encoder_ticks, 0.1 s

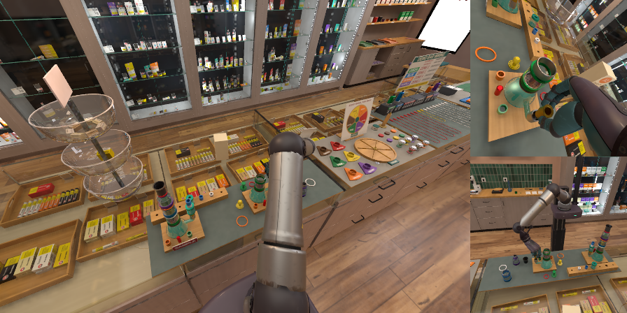R joints 34 65 -24 62 -119 -76 54, 535 -333 141, 0 0 -100, 61 79 0, 17, tips 15 30 124, 24 61 125, 6 62 126, -10 43 56, -22 42 51. Torso joints 932. Base. Camera 20 117 865, 68 -31 -67, -41 -91 0
2434,2785,1776,2757,694,1184,2659,17,15,30,124,24,61,125,6,62,126,-10,43,56,-22,42,51,932,0,0,2048

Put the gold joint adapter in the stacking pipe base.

2436,2788,1778,2761,698,1192,2649,2,16,37,122,23,56,124,6,59,124,-10,42,56,-21,42,51,932,0,0,2048
